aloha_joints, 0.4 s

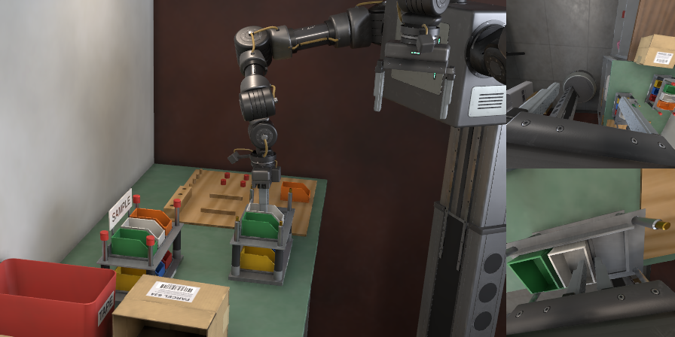R joints 79 20 -114 96 -62 -9 15, 460 -152 145, -6 4 -100, -51 -86 0, 17. L joints 152 49 -133 124 -77 35 -156, 400 370 546, 0 0 -100, 76 -65 0, 110. Torso joints 913. Base. Camera 1140 1410 840, -36 -87 -33, -93 37 4
[2.658, 0.851, -2.324, 2.169, -1.338, 0.618, -2.719, 1.00, 1.381, 0.352, -1.989, 1.668, -1.084, -0.152, 0.259, 0.15, 0.913, 0.000, 0.000, 0.000]

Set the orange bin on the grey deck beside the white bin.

[2.657, 0.852, -2.324, 2.174, -1.336, 0.616, -2.714, 1.00, 1.451, 0.401, -1.978, 1.779, -1.116, -0.123, 0.314, 0.15, 0.914, 0.000, 0.000, 0.000]
